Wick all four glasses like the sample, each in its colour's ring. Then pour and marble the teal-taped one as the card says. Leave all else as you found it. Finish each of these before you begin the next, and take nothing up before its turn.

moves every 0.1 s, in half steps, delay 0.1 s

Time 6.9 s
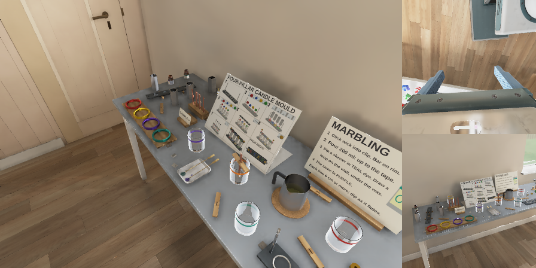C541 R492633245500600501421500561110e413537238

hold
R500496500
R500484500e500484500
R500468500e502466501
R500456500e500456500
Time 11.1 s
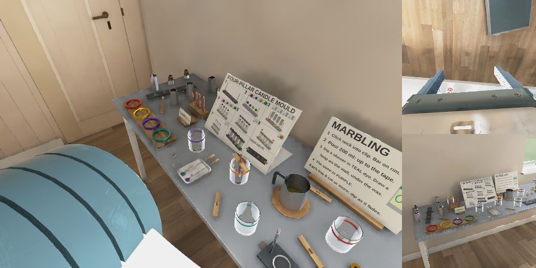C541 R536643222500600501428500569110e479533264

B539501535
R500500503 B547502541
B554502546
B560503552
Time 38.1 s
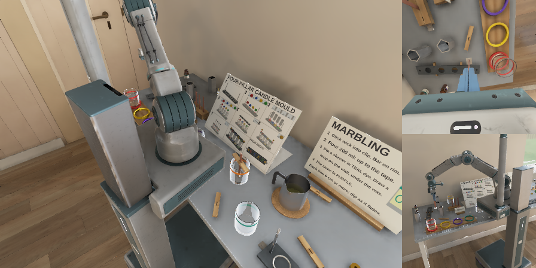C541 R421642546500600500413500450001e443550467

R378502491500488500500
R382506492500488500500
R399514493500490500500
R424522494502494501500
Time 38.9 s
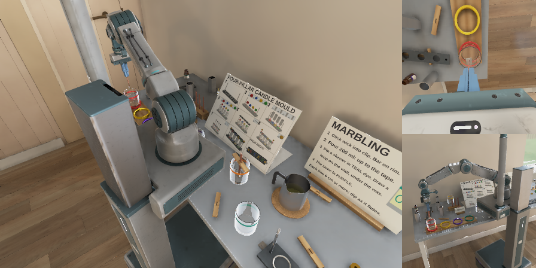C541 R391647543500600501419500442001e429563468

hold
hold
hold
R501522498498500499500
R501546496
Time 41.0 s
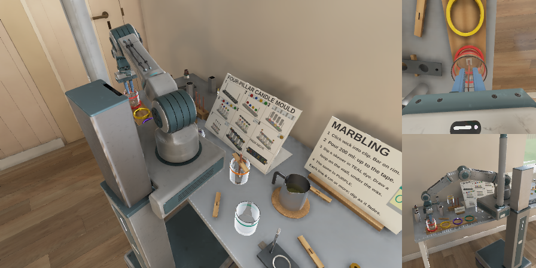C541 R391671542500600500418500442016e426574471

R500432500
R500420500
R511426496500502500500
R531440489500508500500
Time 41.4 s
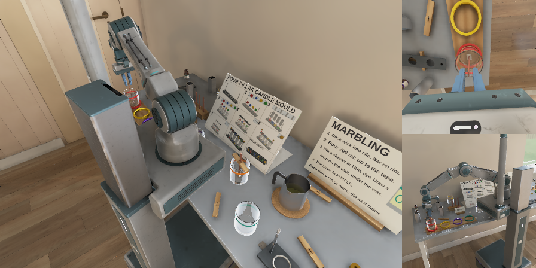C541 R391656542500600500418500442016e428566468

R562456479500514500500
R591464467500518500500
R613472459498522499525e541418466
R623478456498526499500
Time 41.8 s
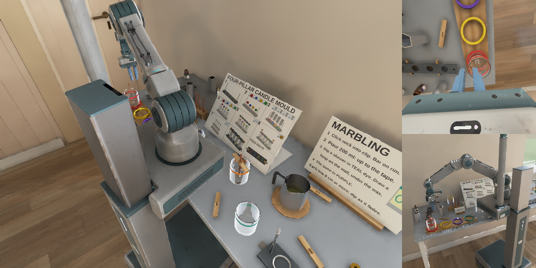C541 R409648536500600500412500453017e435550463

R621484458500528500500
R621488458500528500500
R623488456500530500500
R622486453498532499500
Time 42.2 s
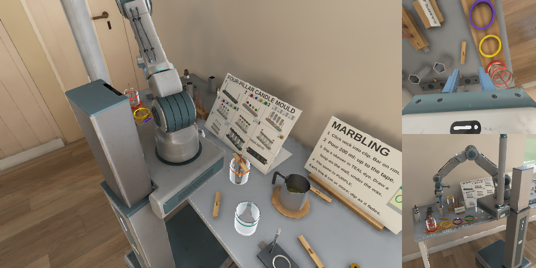C541 R434646528500600501404500472041e446537456

R619486451498532499500e543460470
R619486448500532500500e542462469
R617486444500534500500e543464467
R615486443500536500500e543466467
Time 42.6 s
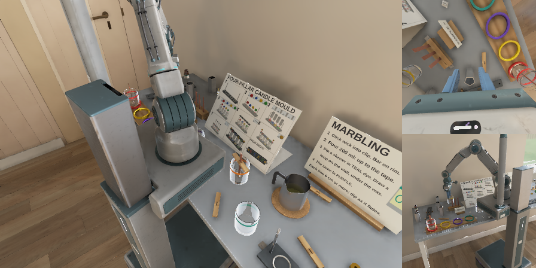C541 R460643517500600501400500496041e456528449

R613486439498536499500
R610486433498536499500
R609486428500538500500
R606486425500538500500
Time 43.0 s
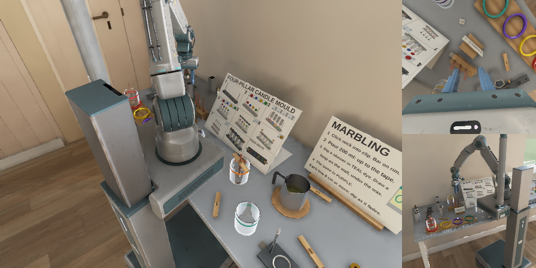C541 R483640504500600501403500523041e465521442

R603484423500538500500
R603484423498540499500
R604486421498540499500e529484469
R604486421498540499500
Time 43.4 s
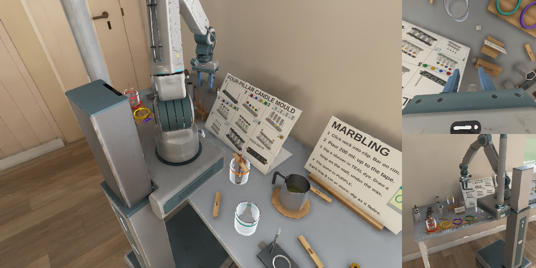C541 R505637488500600500413500550041e473517434

R603486423500540500500
R603486423500542500500
R604486421500542500500
R601486422498540499500
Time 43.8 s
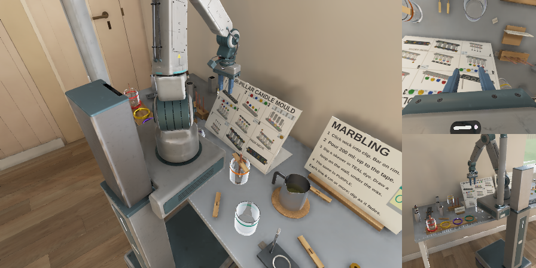C541 R527634472500600501432499573041e480515429

R601486422498540499500
R603486423498540499500e531506506
R604486421500540500500e533510513
R603484420500540500500
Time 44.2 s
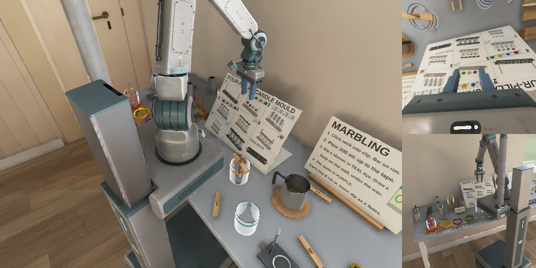C541 R549631456500600501456499590041e488516429

R599484418498542499500
R595486414498540499500
R590486410498540499500
R588486406500540500500
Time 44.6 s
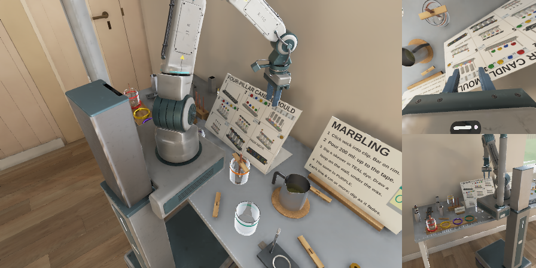C541 R569628438500600500484500599041e498519431

R586486402500540500500e561522509
R581486398500538500500e564524506
R574486395498536499500e565524497
R571484393498536499500e567526489
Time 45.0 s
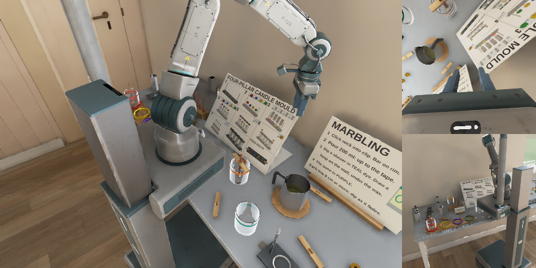C541 R587625417500600500512500599041e512524432

R567490390500536500500e571530484
R567502390500536500500e579538480
R562524397498534499500e584546477
R557550407498532499500e587554476
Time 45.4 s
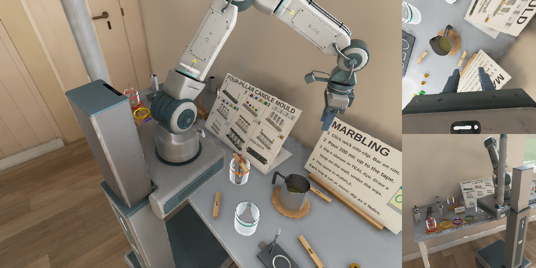C541 R601625395499600500537500593041e528532428

R545580426501532498500e583560481
R532606449501530498500
R518622471498530499500
R507628488498528499500
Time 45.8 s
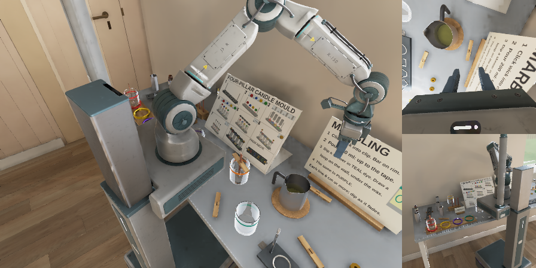C541 R609646383499600500557500582041e545545425

R501630498498526499500
R499628502500526497500e546574506
R499618502501522498500
R499600502500518500500
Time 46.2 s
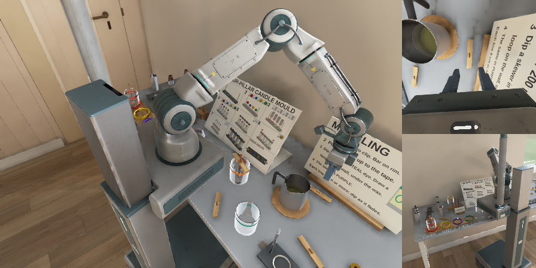C541 R609673383500600500572500570041e555560425

R500572500500512500500
R500546500498508499500
R500522500
hold
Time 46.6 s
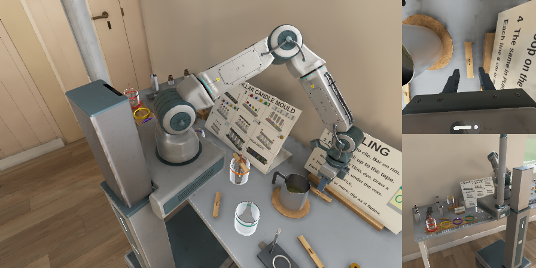C541 R609684383500600500576500565041e558567424

hold
hold
hold
R498520506
R495542509500502500500
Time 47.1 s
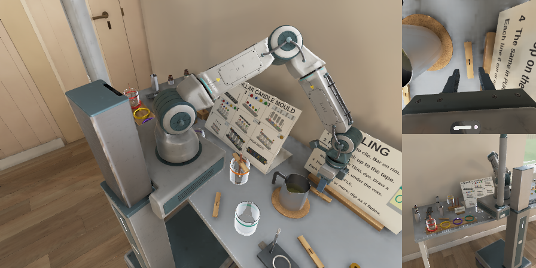C541 R609685383500600500576500565041e559568424

R497554508
R499550504
R499538504e511528499
R499524502e507520501
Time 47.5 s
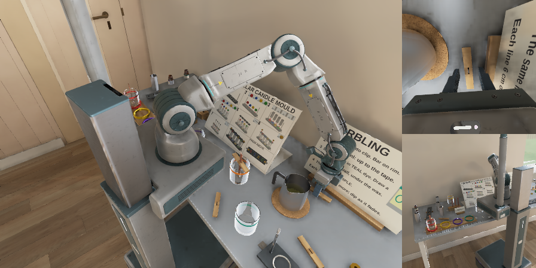C541 R608695384500600500577500564041e561574424

R500512500e504512501
hold
hold
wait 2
R500498500500500500470
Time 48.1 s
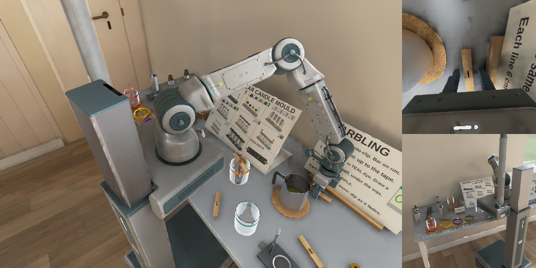C541 R608697384500600500577500564041e562576424

hold
hold
hold
R500496500
R500474500500498500500
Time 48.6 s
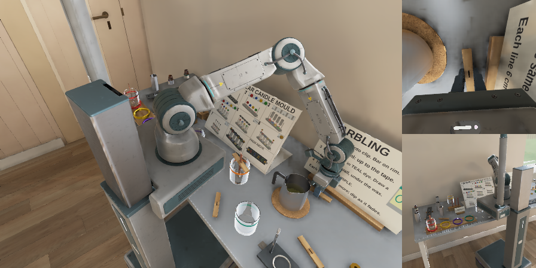C541 R608696384500600500577500564018e562575424

R500444500500496500504
R498408499500488500500
R498384499502482501500
R500372500502478501500e457420507
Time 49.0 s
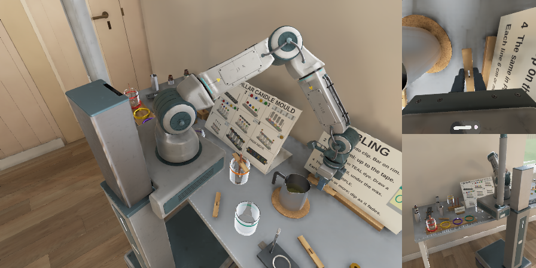C541 R608679384500600500571500570018e556563425

R500370500500476500500e453424509
R500368500500474500500e449426504
R498366499499472502500
R497366500499472502500
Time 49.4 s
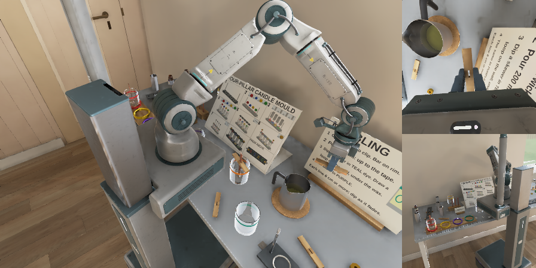C541 R608651384501600500557500582018e546547425

R497368508502470501500
R488374519502470501500
R476382537500468500500e431440504
R460406565499468502500
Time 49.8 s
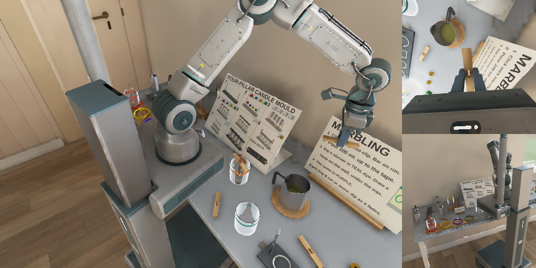C541 R606625388501600501537499593018e533533424

R445434587499468502500
R437468601500466500500
R431494609500464500500
R426512612502464501500
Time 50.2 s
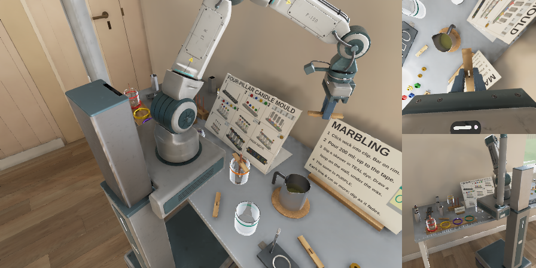C541 R592616408501600500513500599018e514523427

R427518610502464501500e430476509
R423518605500462500500
R419518604500462500500
R413518599502462501500
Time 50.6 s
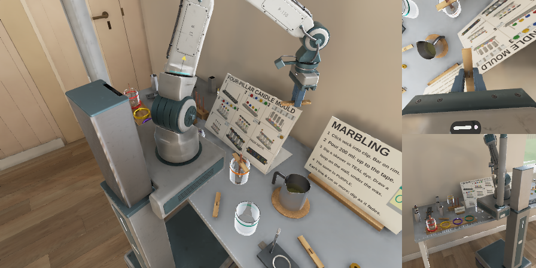C541 R576620430501600500486500599018e499518427

R411518595502462501500
R406518592500460500500
R401518588500460500500
R398518583499460502500
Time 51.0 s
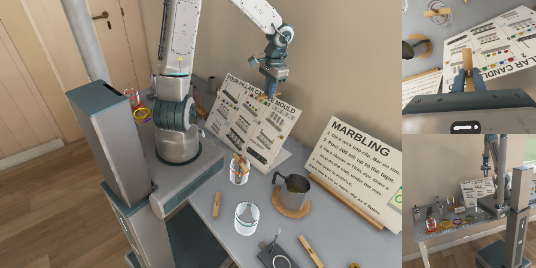C541 R556624449501600500458500591018e489514423

R396518579500460503500e463492492
R395518580502460501500
R393518579502460501500
R394518578500460500500
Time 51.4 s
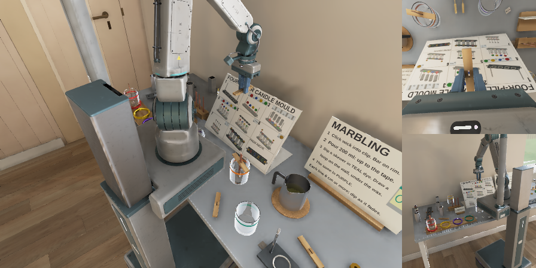C541 R533628466500600500434500575018e482513422

R394518578500460500500
R393518579502460501500
R392518578502460501500
R394518578502462501500
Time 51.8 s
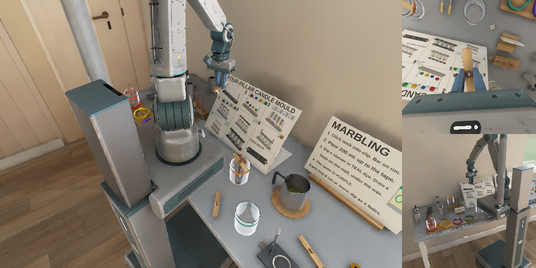C541 R510631481500600500415500552018e476514426

R394518578500462500500e461516543
R393518579500462500500e457520545
R392518578500462500500e459524547
R393518576502462501500e462526546
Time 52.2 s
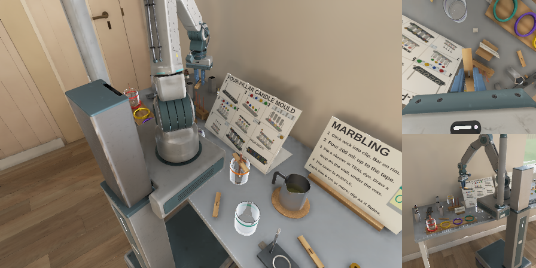C541 R488635497501600500404501527018e468518435

R392516573502462501500
R389516571502464501500
R387516567500464500500
R385518563500466500500
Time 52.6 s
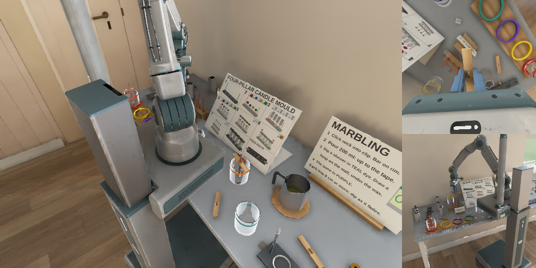C541 R464639512501600500400501500018e459524445

R382518558502466501500
R380516554502468501500e447540535
R378516550500468500500
R375516547500470500500
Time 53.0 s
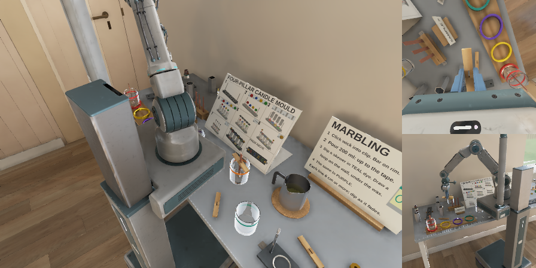C541 R439642523501600500403501476018e448533453

R374516544502470501500
R376514543502472501500
R376516543502474501500
R376516543500474500500
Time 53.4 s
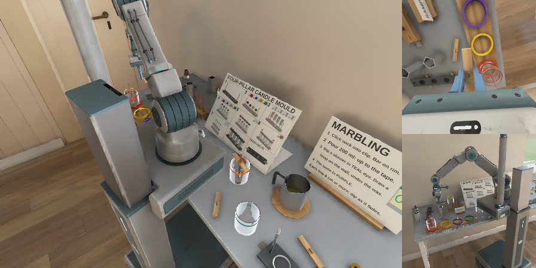C541 R412646532500600500410500457018e438545460

R380516541500476500500
R396512536502480501500
R415510528502486501500
R444506520502490501500
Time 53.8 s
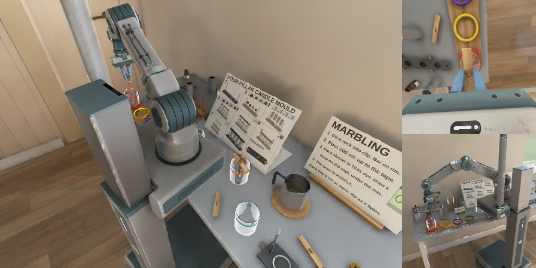C541 R390648539500600500417500444018e429560466

R469504511
R486500505
hold
R500500500500498500500
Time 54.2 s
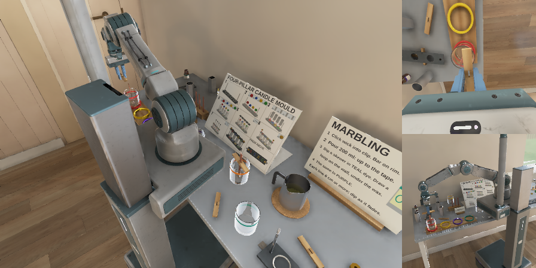C541 R385649541500600501418500442018e427565467

hold
hold
R515510504
R525522510499502502500
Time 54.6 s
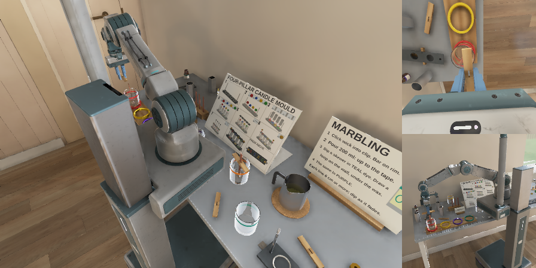C541 R386650541500600501419501442018e427565468

R528530509e504510508
R521530506e501510506
R509526502
R504522501
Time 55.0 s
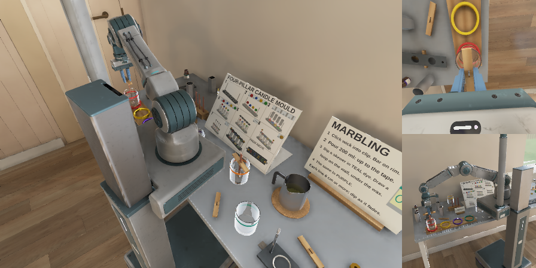C541 R390656543499600500418500442018e428567469

R502520501
R500516500
R500510500
hold
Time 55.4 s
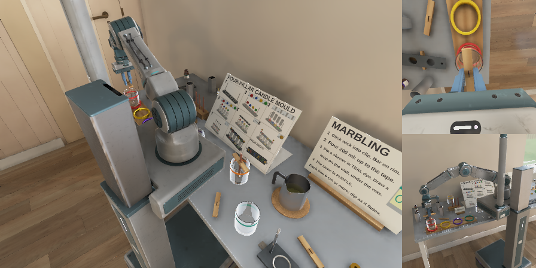C541 R391659543500600500418500442018e428569470

hold
R501498498
hold
hold
R500524500
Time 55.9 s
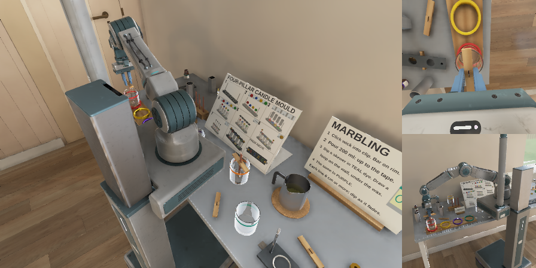C541 R391659543499600500418500442018e428568470

R498546499
R498554499
R500544497
R501530498
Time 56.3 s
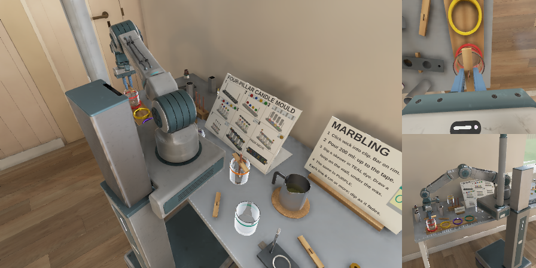C541 R390668543500600500418500442018e427573471

R501520498
hold
R500502500
hold
